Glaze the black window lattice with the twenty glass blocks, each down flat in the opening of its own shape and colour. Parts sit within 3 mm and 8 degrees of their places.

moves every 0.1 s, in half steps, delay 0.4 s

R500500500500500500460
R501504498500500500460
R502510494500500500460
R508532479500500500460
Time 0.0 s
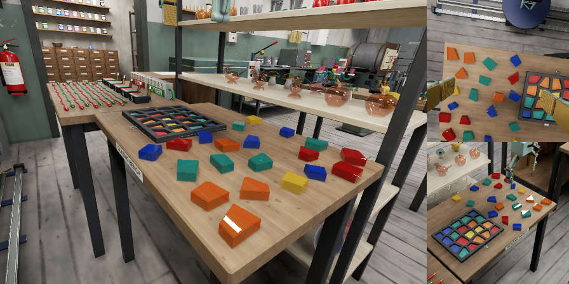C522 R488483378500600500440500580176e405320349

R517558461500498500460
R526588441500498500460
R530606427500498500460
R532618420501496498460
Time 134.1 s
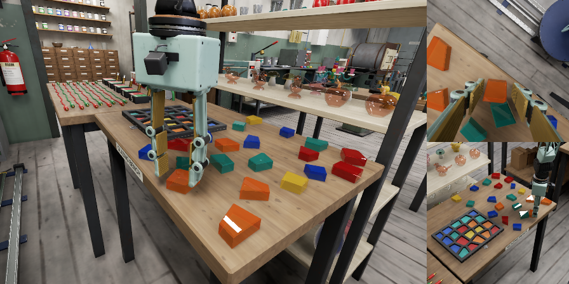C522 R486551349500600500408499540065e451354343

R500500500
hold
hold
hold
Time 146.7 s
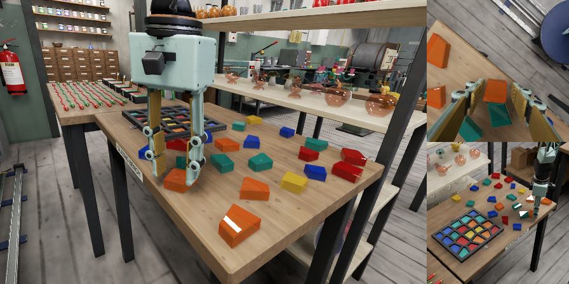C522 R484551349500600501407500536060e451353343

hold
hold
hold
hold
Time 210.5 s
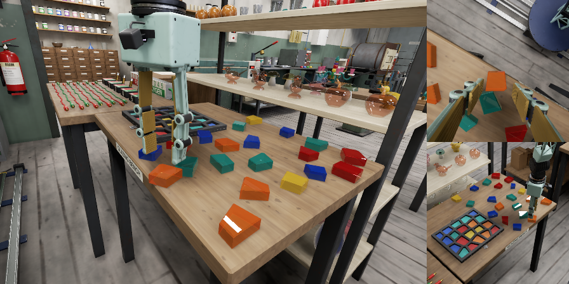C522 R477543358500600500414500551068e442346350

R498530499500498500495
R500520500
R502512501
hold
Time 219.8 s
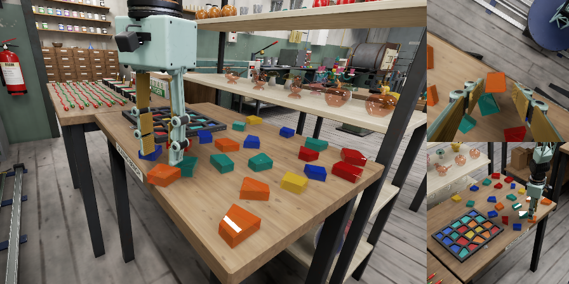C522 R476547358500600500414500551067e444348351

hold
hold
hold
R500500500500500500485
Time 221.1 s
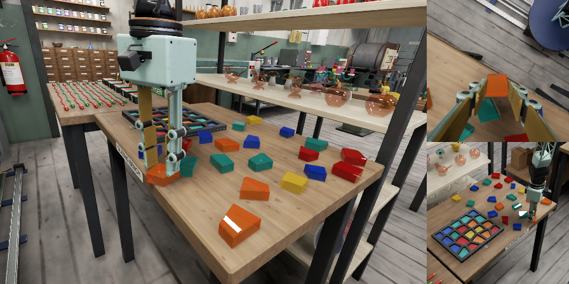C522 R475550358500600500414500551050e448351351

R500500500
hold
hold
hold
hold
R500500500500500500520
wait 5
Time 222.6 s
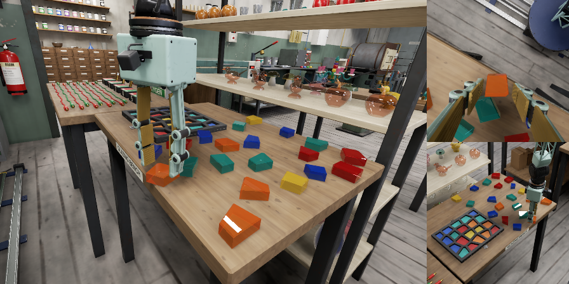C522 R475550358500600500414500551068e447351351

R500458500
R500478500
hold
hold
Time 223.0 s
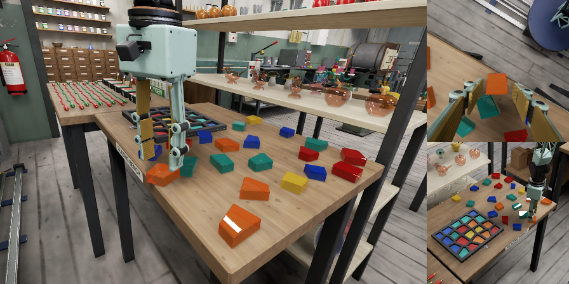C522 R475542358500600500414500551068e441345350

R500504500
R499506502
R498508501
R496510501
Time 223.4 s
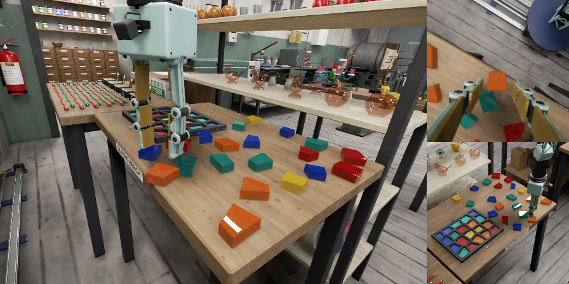C522 R475540358500600500414500551068e439343349

R498512501
R499510502
hold
hold
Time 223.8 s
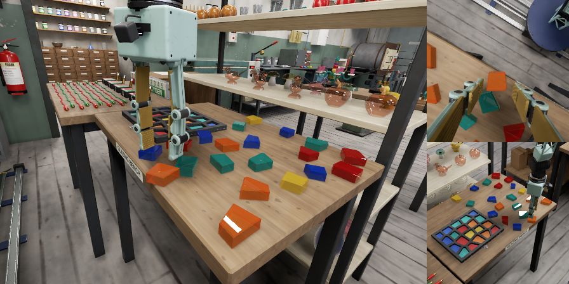C522 R475541358500600500414500551068e440344350

hold
R500516500
R500532500
R500538500
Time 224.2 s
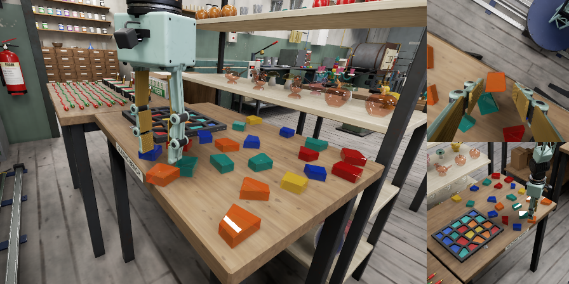C522 R475543358500600500414500551068e441345350

R498530499500502500495
R500520500
R500512500
hold
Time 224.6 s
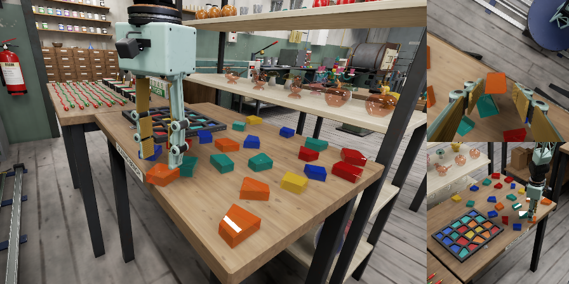C522 R475548358500600500414500551068e446349351

hold
hold
R500500500500500500485
hold
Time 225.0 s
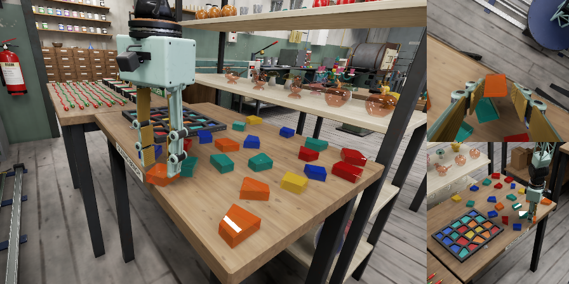C522 R475551358500600500415500552063e448352352

R500502500
hold
hold
hold
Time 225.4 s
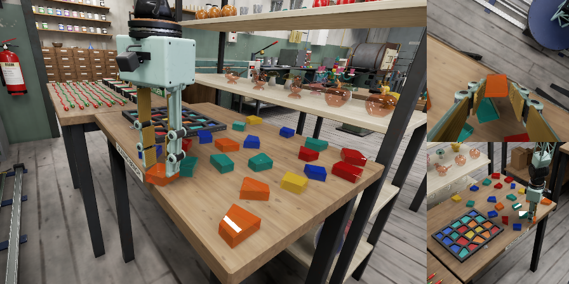C522 R475551358500600500415500552051e448351352

R500500500
hold
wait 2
R500500500
hold
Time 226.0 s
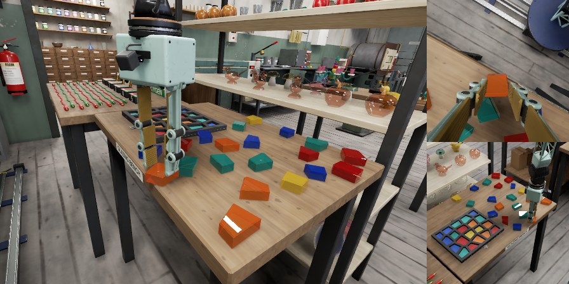C522 R475550358500600500415500552048e447351352

hold
hold
hold
R500500500500500500520
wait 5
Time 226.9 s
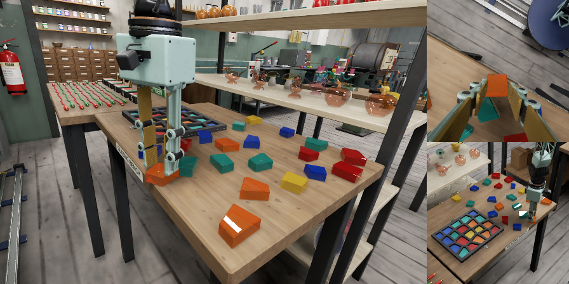C522 R475550358500600500415500552056e447351352

R500492500
R500476500
R500458500
R500448500
R500456500
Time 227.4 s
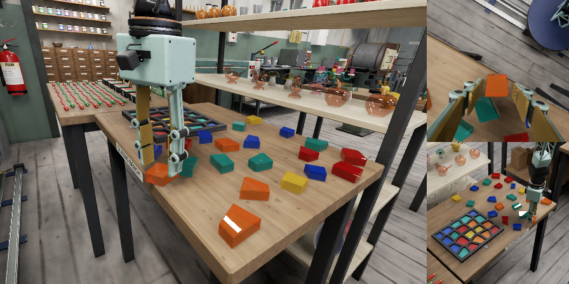C522 R475550358500600500415500552068e447351351

R500478500
hold
hold
hold
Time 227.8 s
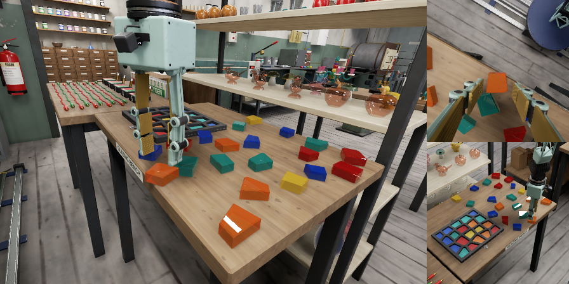C522 R475541358500600500415500552068e439343350

R499500502498498501495
R501500504495498503500
R503500511485498508500
R505502514474496512500
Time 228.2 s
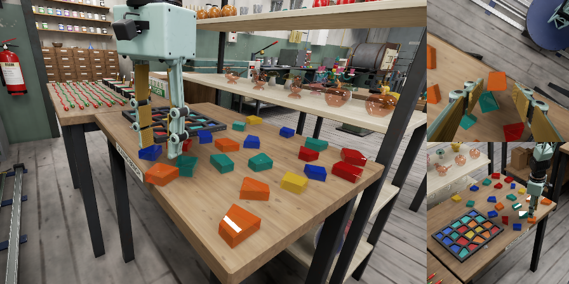C522 R475540358500600500415500552068e439343350

R507502519462494517500
R507500520454494519500
R510500525449492519500
R510502525447492519500
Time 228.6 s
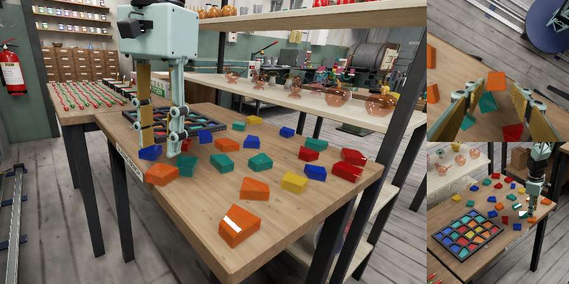C522 R475540360496600493414500551063e440345356

R510502523450492518500
R508504523455494515500
R504506518464494511500
R503510511473496509500
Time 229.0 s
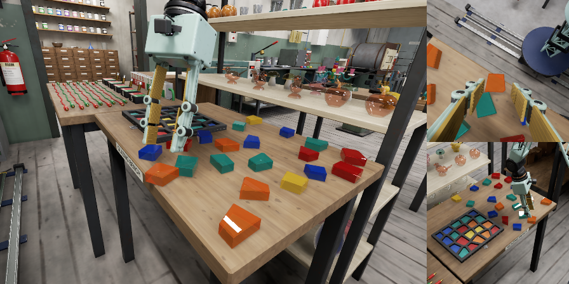C522 R477539364483591462411502546063e445359378

R501510504482496506500
R501510502491498502500
R498506501
hold
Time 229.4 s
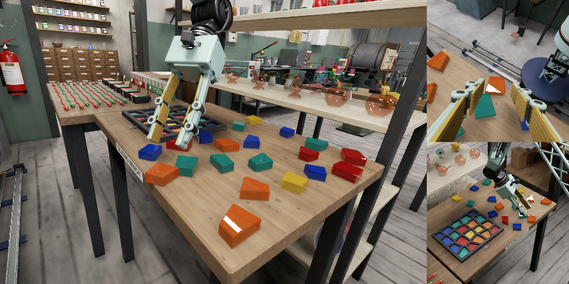C522 R478540369476574438409505541063e451375394

hold
hold
R501500498502500499505
R499500496507500498500
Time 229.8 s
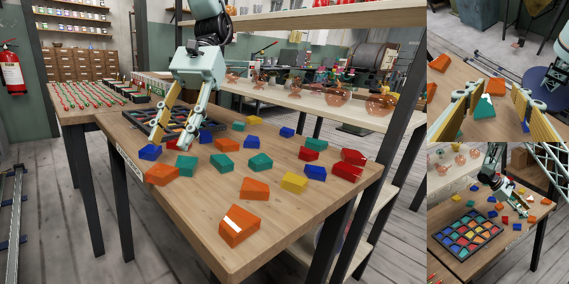C522 R478542369475570433409506540063e452379397

R496500491518502494500
R497502489529504491500
R494500482539508486500
R493502481548508482500
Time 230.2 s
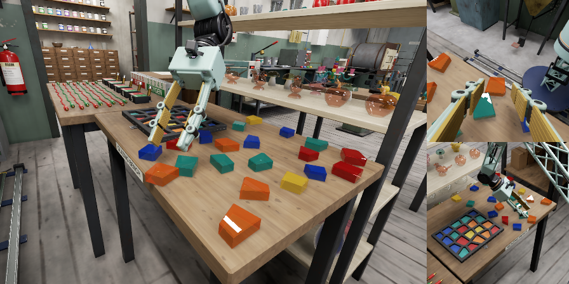C522 R478542369476571434409506540063e451377395

R491500479551508481500
R493500480551508479500
R494500482549508480500
R494498482544508483500
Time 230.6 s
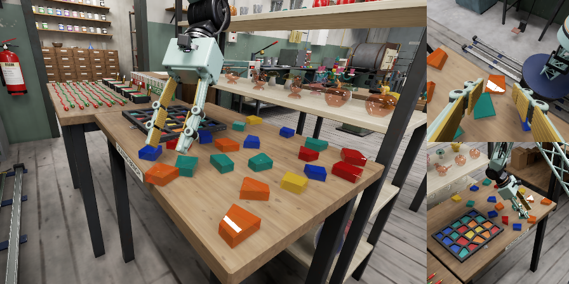C522 R477543366480585451410505544068e447362381

R497498487535506487500
R499498489525504490500
R498500493514504493500
R499502496507502498500
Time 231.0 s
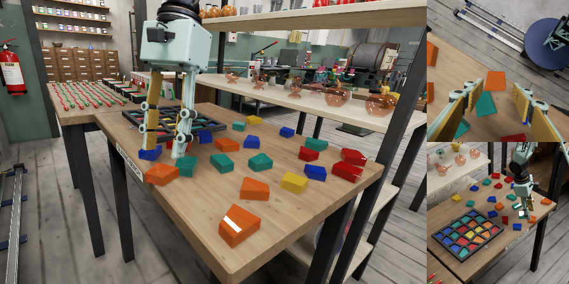C522 R475543362495599488414502550068e442348360

hold
hold
hold
R500516500
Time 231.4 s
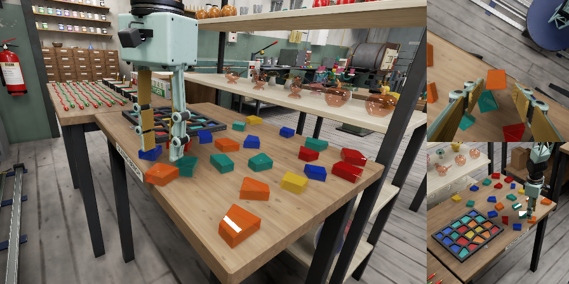C522 R475543360501600500415501552068e441345352

R498532499
R500536500
R498528499500500500495
R500520500
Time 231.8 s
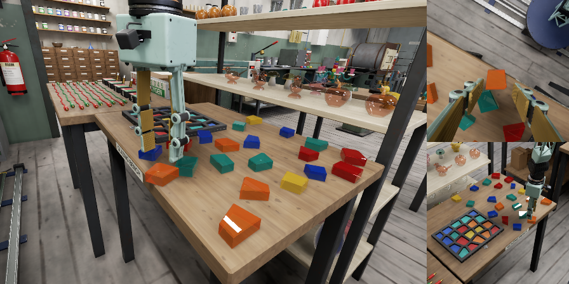C522 R475543360500600500415500552068e442346352

R500512500
R500504500
hold
hold
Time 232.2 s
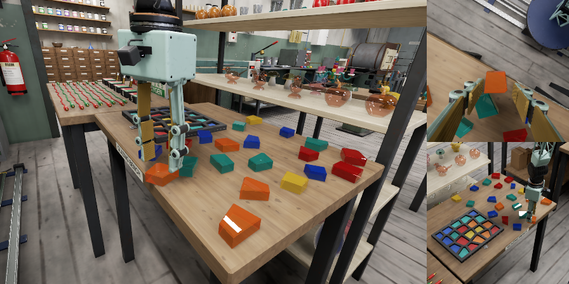C522 R475550360500600500415500552068e447351353

R498500499500500500485
hold
hold
R500504500
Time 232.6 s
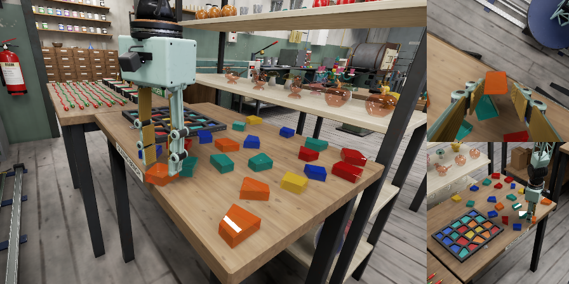C522 R475551360500600500415500552063e448352353

hold
hold
R500500500
hold
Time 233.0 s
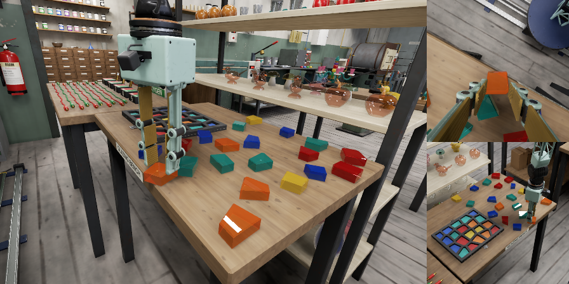C522 R475550360500600500415500552050e447351353

hold
hold
R500500500
hold
hold
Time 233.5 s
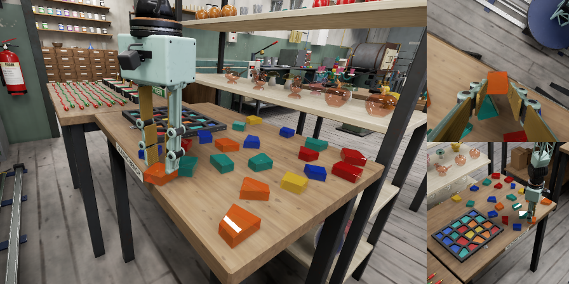C522 R475550360500600500415500552048e447351353

hold
hold
R500500500500500500520
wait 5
R500492500
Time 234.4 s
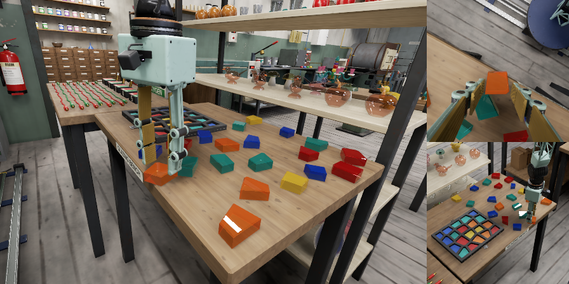C522 R475550360500600500415500552068e447351353

R500476500
R500458500
R500448500
R500458500
R500480500
hold
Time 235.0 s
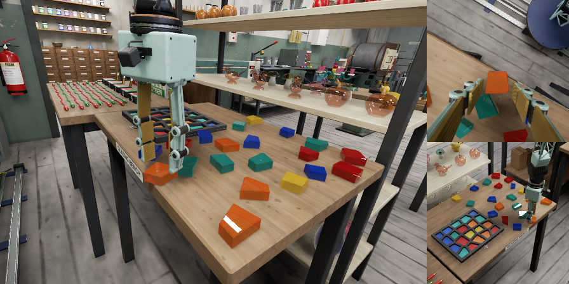C522 R475547360500600500415500552068e443347352

hold
hold
R500502500
R500504500
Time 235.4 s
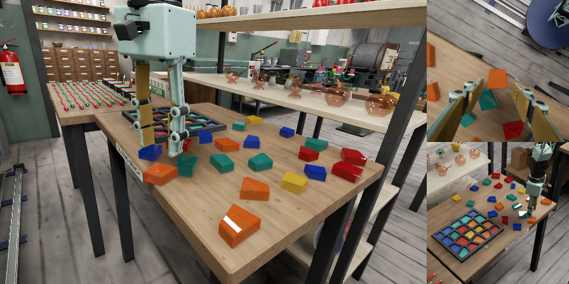C522 R475540360500600500415500552068e439343351

R498508501
R495510503
R496512501
R498510499
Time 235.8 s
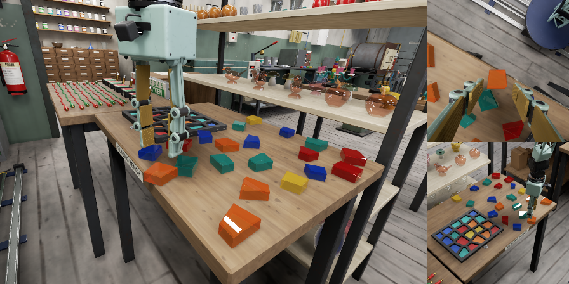C522 R475540360500600500415500552068e439344351

hold
hold
hold
R500516500
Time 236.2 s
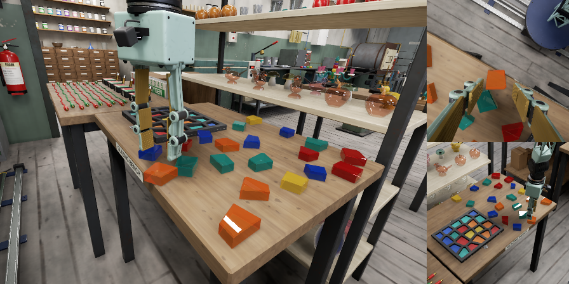C522 R474543360500600500415500552068e441345352

R500532500
R502538501
R500530500500502500495
R500520500
R500512500
